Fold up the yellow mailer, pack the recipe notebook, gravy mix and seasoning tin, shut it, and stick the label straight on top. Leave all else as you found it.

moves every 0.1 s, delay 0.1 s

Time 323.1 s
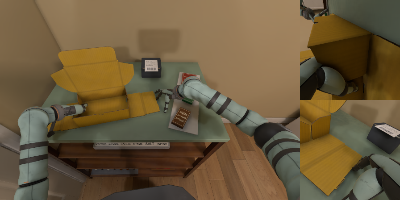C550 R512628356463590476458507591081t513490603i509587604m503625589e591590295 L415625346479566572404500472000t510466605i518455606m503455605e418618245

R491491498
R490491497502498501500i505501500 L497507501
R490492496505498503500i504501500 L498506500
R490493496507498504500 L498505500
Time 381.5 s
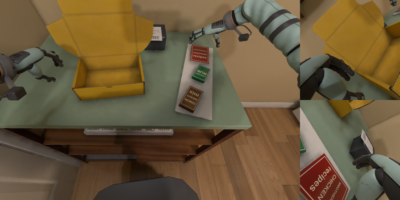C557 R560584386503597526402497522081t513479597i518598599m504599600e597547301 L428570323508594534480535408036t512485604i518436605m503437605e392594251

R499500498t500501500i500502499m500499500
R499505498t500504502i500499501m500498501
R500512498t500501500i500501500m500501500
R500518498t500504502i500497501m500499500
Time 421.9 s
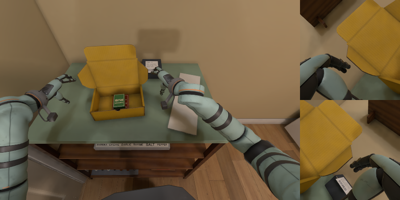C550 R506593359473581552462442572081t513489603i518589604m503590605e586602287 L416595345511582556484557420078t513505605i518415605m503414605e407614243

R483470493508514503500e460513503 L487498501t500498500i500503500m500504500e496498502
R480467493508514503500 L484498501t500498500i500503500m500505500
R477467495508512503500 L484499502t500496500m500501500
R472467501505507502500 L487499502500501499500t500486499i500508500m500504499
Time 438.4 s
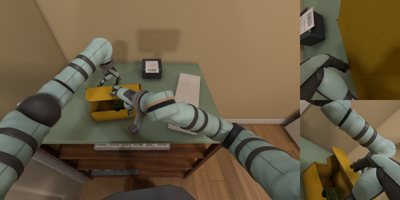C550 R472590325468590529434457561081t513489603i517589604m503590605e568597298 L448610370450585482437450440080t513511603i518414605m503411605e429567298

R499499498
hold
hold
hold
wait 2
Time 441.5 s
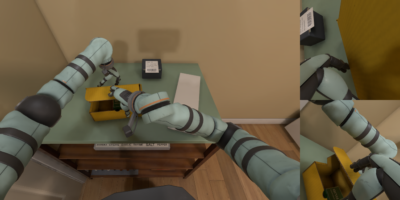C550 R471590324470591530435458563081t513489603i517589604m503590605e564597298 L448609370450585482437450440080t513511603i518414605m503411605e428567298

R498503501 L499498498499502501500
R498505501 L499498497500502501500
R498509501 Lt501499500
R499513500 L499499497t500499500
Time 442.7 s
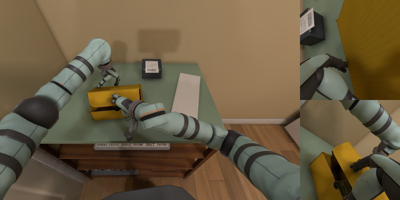C550 R470604328469590530435457562081t513489603i517589604m504589605e567602294 L447610369452586483437452439080t513510603i518409604m503411605e426568297

R500513502 L499501497504496496500i501501501
R501512500m498501501 L499501497505496496500
R501509498 L500502497505497495500
R501508498m497502500 L499502496505497495500t501500500i501502501
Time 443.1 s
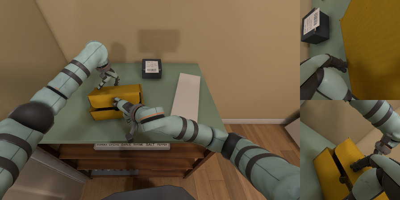C550 R470610329469590530435457562081t513489603i517589604m505588605e569603292 L447610369457589486438459433080t512511603i517410604m503411605e422572295

R500506498m497502500 L499502496505497495500
R501505497 L499502496504498495500t503499501
R501504497m497503499 L499503496504499495500t504498501
R500503498m497504499 L499503496505499496500t505498501
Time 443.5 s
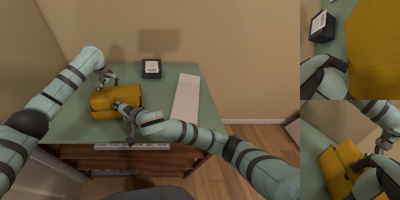C550 R470613327469591530434457562081t513489603i517589604m504588606e569605290 L447611368465593491438470428080t510512602i517411604m503411605e416577291

R500501499500500500500m497505499 L499503497504499496500t506497501
R500500499m497506499 L499503497503499497500
Rm498507499 Lt508496502i502500500
Lt509495502
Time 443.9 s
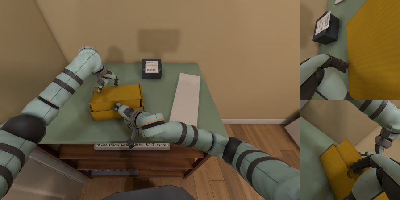C550 R470615327469591529434458562081t513489603i517589604m503587606e569605289 L447612368468595494438475426080t509513602i517411604m503411605e415578290

Rm499507498
Rm499508498 Lt510494502
Lt510494502
Rm499509498 Lt511493503
Lt511493503
Rm499509498 Lt512493503
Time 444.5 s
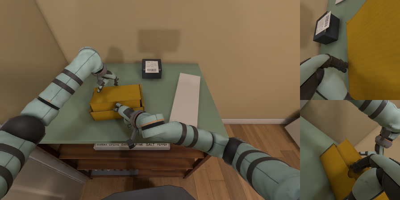C550 R470615327469591529434458562081t513489603i517589604m503588605e570605289 L447612368468595495438475426080t510513602i518411604m503411605e415578290

Rm499510498 Lt512493502
Lt512492502
hold
Rm499510498 L500503498t512492502
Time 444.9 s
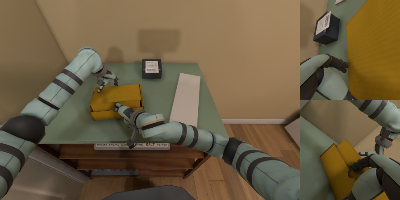C550 R470615327469591529434458562081t513489603i517589604m504589605e570605289 L447612368468595495438475426080t511512603i518411604m503411605e415578290

hold
hold
Rm498509497 Lt512491503
hold
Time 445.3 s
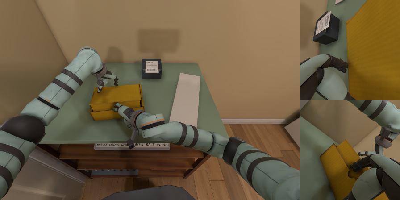C550 R470615327469591529434458562081t513489603i517589604m504590606e570605289 L447612368468595495438475426080t512512603i518410604m503411605e415578290

Lt512491502i501501501
Lt512491502
Rm497509498
hold
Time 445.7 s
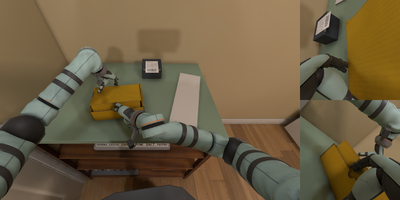C550 R470615327469591529434458562081t513489603i517589604m504590605e570605289 L447612368468595495438475426080t513511603i518410604m503411605e415578290

Li501502501
hold
Lt511492501
Rm497509497 Lt511493501
hold
Lt511494501
Lt511495500
Lt510496500i500503501
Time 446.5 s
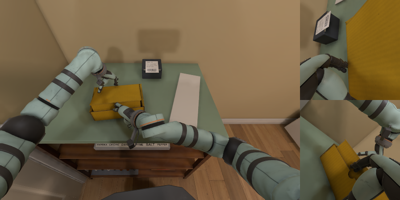C550 R470615327469591529434458562081t513489603i517589604m504590605e570605289 L447612368468595495438475426080t513510603i518410604m503411605e415578290

Lt511497500
Lt509497500
Lt506496501i501503501
Rm497509498 Lt504495501
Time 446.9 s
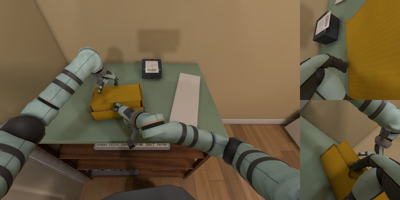C550 R470615326469591529434458562081t513489603i517589604m503590605e570605289 L447612368468595495438475426080t514511602i517411604m503411605e415578290

Lt505495501
Lt500495501
Rm497508498
Lt504496501i502502501
hold
Lt505496501
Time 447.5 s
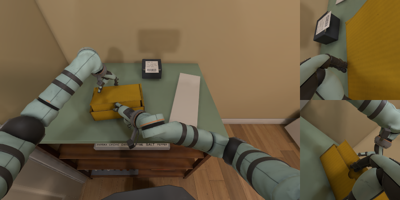C550 R470615327469590530434457562081t513489603i517589604m503591605e570605289 L447612368469595495438476425080t512511602i517410604m503411605e415579290

Rm498507499 Lt501495501
Lt505496501
Lt504495501
Lt506496501
Lt505496501i503503501
Rm498507498 Lt503496501
Lt504496501i502504501
Lt501496501
Lt505496501i502503501
R502497499 L500502498501501498500t504496501
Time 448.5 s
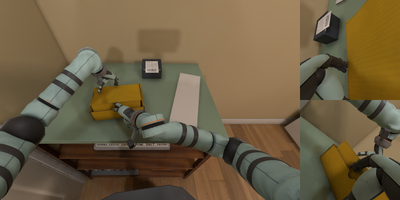C550 R470615327469590530434457562081t513489603i517589604m503590605e570605289 L447612368469595495438475425080t512511601i518411604m503411605e415579290

R503496495 L500502498503500497500t505496501
R503494493 L500503498504500497500
R502492493m499503499 L501503498504500496500t503496501
R500492495m501497501 L501503499504500496500
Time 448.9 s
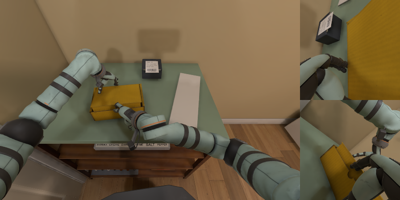C550 R471613324470591530434458562081t513489603i517589604m501597604e570606288 L447612368472596498438480424080t514510601i519411604m503411605e413580288

R499492497m502494501 L501503499504501497500t501496501i501502500
R498494503m502494501 L501503499503501498500t500495501i501503500
R498496509 L501502499502501498500t503496501
R498500515 L501502499i501504501
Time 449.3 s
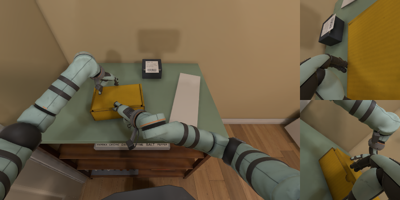C550 R470611325470591530434458562081t513489603i517589604m503591605e569606289 L447613368475597502437485424080t514511601i518413604m503411605e412582287

R498505518 L501502499501500499500t502496501i500505502
R499510514 Lt501496501i500506502
R500513507e502499500 Lt499495501i500508502
R501512502e502500499 Lt503496501i500508502
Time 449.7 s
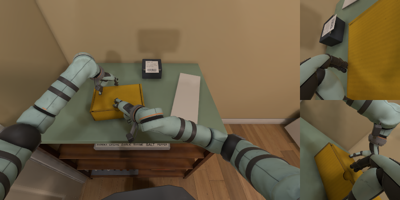C550 R469615331470591529434458562081t513489603i517589604m504590605e569604291 L447613368476597503437487424080t514511601i518415605m503411605e412583286

R501508500e501501499 L500501498t503496501i500508502
R500504499e500501499 Li500508502
Re499500500 Lt501498501i501508502
Rm499499501 Lt499498501i501508502
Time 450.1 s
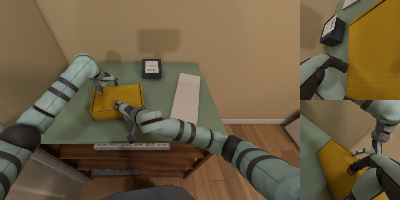C550 R469618332469590530434457562081t513489603i518589604m504591605e569604290 L447614368477597503437487423080t516508602i517417606m503411605e411583285

hold
Rm499498501 Lt498498500
Lt498498500
Lt502499500i502507501
Lt502499500
Ri501500499 Lt501499500i502506501
hold
Lt498499500
Ri500502499 Lt502499501
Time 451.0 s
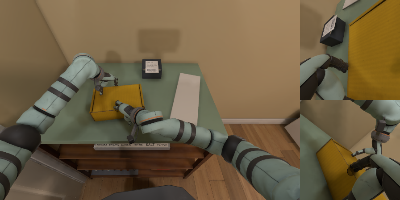C550 R469618332469590530434457562081t513489603i518588605m503590605e569604290 L447614368477597504437488423080t515507602i518418606m503411605e411583285

Lt502499500
Ri500503499
Rm500498500 Lt500499500
Li501506501
Lt497499500
Ri500499500 Lt499499501
Lt502499501
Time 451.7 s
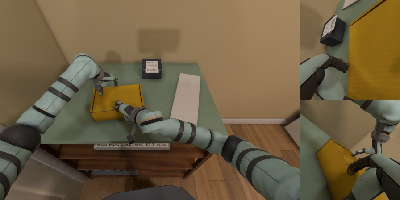C550 R469618332469590530434457562081t513489603i518591604m504590605e569604290 L447614368477597503437488423079t515507602i518419606m503411605e411583285

Lt502499500
hold
Lt501499500
hold
Lt499499501
Lt498499500
Rm499499501 Lt498499500
Lt502499500
Lt501499500
Li501506501
Lt498499500
Rm499498500 Lt502499501i500506501
Lt502499500
hold
Lt501499500
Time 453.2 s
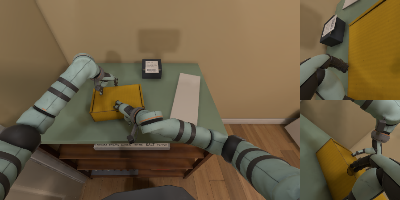C550 R469618332469590530434457562081t513489603i518589604m503590605e569604290 L447614368477597503437487423079t515507602i517420606m503411605e411583285

Lt498499500i501505501
Lt499499501
Lt502499501
Lt502499500
hold
Lt500499500
Lt502499501
Rt500501500i500501500m500498501 Lt501499500
R501497499t500506502i500496502m500493501 L500498499500499501500t501499500
R501493498t500511501i500490501m500488500 L499495499499497501500t497499500i501504501
R505486498501502502500t499516501i500489501m500488500 L498486499499495501500t500500501
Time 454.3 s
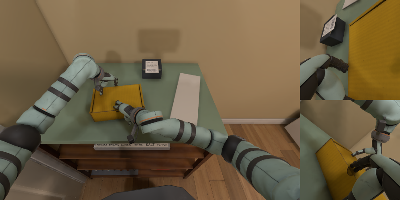C550 R469617332469590530434457562081t513490603i518590604m503589605e569604290 L447613368476597503437487423078t516507602i517421606m503411605e411583285

R510479498504504504500i500490500m500489500 L498476500499493502500t497503501
R520475498508508508500t500511500i500489500m500488500 L493473496498496500500t497503501i500492499
R530474500511511512500t500511500i500488500m500488500 L485474490499502497500t499503500i500488498
R534475503513513514500t500511500i500488500m500488500e522514471 L475480483499509493500t500501500i500490497
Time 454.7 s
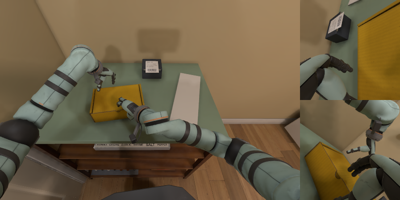C550 R474609331466586537442449564055t513506605i518575605m503573605e573606287 L445606367475597499444485419080t513509603i518422607m503411605e410579287

R534476506514514515500t500501500i500499500m500499500e519514469 L466487476498515489500i500494498
R529481513513512513500t501508499i499495499m500497499e514510475 L462492474498518487500
R523487522510510510500t500501500i500496500m500497500e507505486 L462494475498518487500
R517491532508508508500t500503500i500495500e502500498 L470496480499514490500
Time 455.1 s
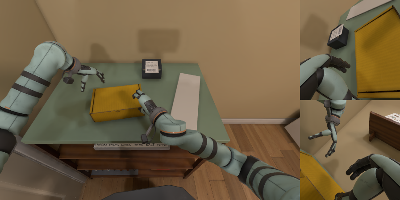C550 R488599336458569559467428561039t513514605i518566605m503565605e581612276 L433599358489599501427493432080t513510603i518411604m503411605e398580279

R513495539506506506500t500508499i500494500m500496500 L480497487499509494500
R512496542505504505500t500499500i500499500m500499500 L490498493499505497500
R511496542504504505500t500499500
R511496542504504504500
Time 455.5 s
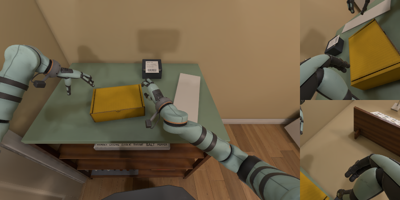C550 R494597353457559569480420556027t513520604i518559605m503560605e581611277 L424599352500600501417501444080t513510603i518411604m503411605e392580274

R510496541505505504500e488496513
R510496541505505505500
R510496542504504505500
R510496541504504504500
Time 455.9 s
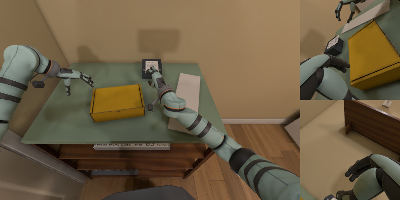C550 R498595372458551575489415552031t513518604i518561605m503561605e576609282 L423599352500600501417501444080t513510603i518411604m503411605e392580274

R510496539504504504500
R508497530504504504500e477498509
R505498519e482498506
R502497509501501501500e488499503
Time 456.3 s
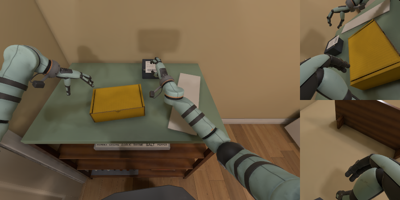C550 R502594389459545580497412548031t513518604i518561605m503561605e567608287 L423599352500600501417501444080t513510603i518411604m503411605e392580273

Re494499502
hold
hold
hold
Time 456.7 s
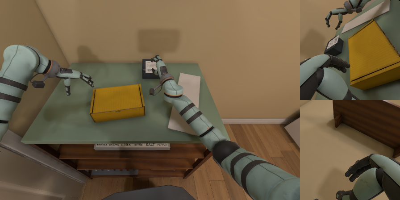C550 R502594392460544580498412547031t513518604i518561605m503561605e564608287 L423599352500600501417501444080t513510603i518411604m503411605e392580274

hold
R501498499
R502497499 L502498500
hold
R501498499
hold
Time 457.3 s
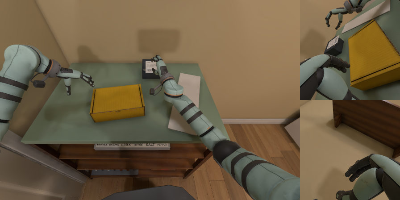C550 R502594392460544580498412547031t513518604i518561605m503561605e564607287 L424599352500600501417501444080t513510603i518411604m503411605e392580274

hold
R501504500
R501512501
R501520502500501500500e484506493
R501526503e488503497
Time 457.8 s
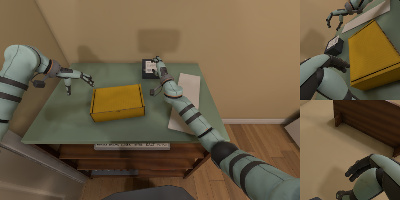C550 R502598393460543581498412547031t513518604i518561605m503561605e560609285 L424599352500600501417501444080t513510603i518411604m503411605e392580274

R500528504e498497504
R500527505
R501520510
R501512515
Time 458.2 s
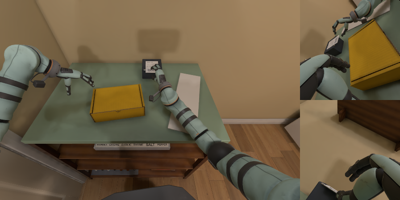C550 R502611395461544581498412547031t513518604i518561605m503561605e560606289 L424599352500600501417501444080t513510603i518411604m503411605e392580274

R501505517
R501500516
R501497512
R501497507
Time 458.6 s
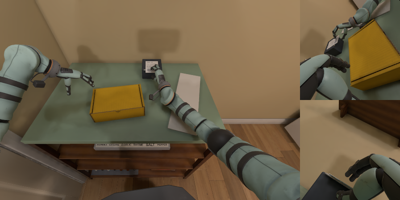C550 R502613402460543581498412547031t513518604i518561605m503561605e559601295 L424599352500600501417501444080t513510603i518411604m503411605e392580274

hold
hold
hold
hold
hold
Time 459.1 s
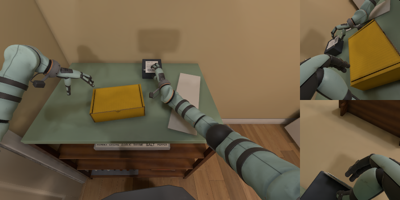C550 R502613404460544581498412547031t513518604i518561605m503561605e558598297 L424599352500600501417501444080t513510603i518411604m503411605e392580274

R500498498
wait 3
Rt500505500i500495500m500495500
hold
Ri500495500m500495500
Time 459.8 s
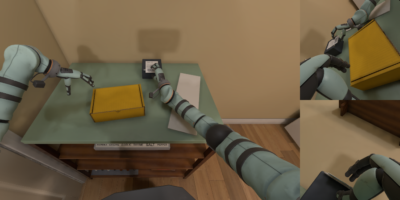C550 R502613404460544581499412547029t513518604i518560605m503560605e558599297 L424599352500600501417501444080t513510603i518411604m503411605e392580274

Rt500504500i500495500m500495500
Rt500504500i500495500m500495500
Ri500495500m500495500
Rt500504500i500495500m500495500
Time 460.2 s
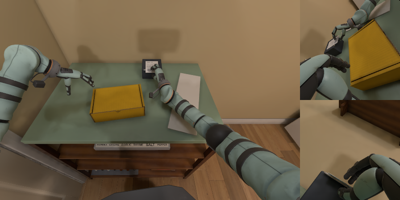C550 R502613404460544581498412547017t513524604i518553605m503553605e558599297 L424599352500600501417501444080t513510603i518411604m503411605e392580274

Rt500504500i500495500m500495500
Rt500504500i500495500m500495500
Rt500504500i500495500m500499500
Rt500504500i500494500
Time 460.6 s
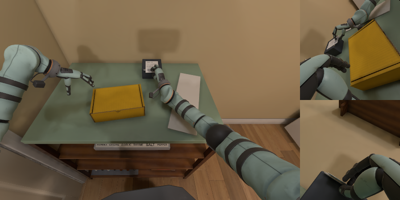C550 R502613404460544581498412547007t513528604i518547606m503548606e558599297 L424599352500600501417501444080t513510603i518411604m503411605e392580274

Rt500504500m500500499
Rt499504500i500499499
Rt499505500
Rt500505498i499493498m500497499
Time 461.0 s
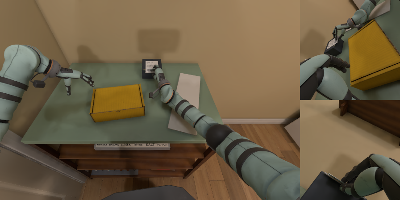C550 R502613404460544581499412547002t513532605i518544606m503548605e558599297 L424599352500600501417501444080t513510603i518411604m503411605e392580274

Rt502515494i499487495m500494498
Rt503523488i498481491m501491496
Rt504525487i497480490m501491495
Rt503523488
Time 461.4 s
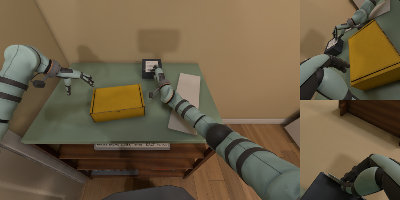C550 R502613404460543581499411547000t513535604i519543606m504547605e558598298 L424599352500600501417501444080t513510603i518411604m503411605e392580274

hold
R501498499
R501495499
R501490499
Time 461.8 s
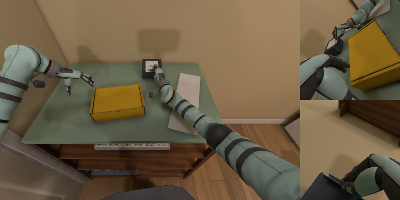C550 R502612405460543581499411546000t512535604i518543606m504546604e558598298 L424599352500600501417501444080t513510603i518411604m503411605e392580274

R501485500m500494498
R501480501
R501475502
R501471504t505521489m499493496
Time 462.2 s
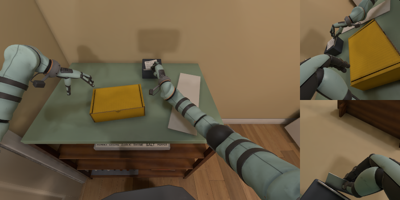C550 R502607405460544581498412547000t512536603i517542605m504546605e558599297 L424599352500600501417501444080t513510603i518411604m503411605e392580274

R500470505
R500468505
R501465504e495494505
R501467503
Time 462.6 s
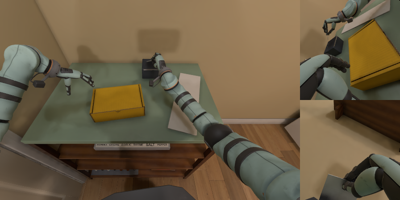C550 R502593408460544581499412547000t511536603i517542605m503546604e556597298 L424599352500600501417501444080t513510603i518411604m503411605e392580274

R501474502
R501483500
R501492499
R501496498t507521490i498480490
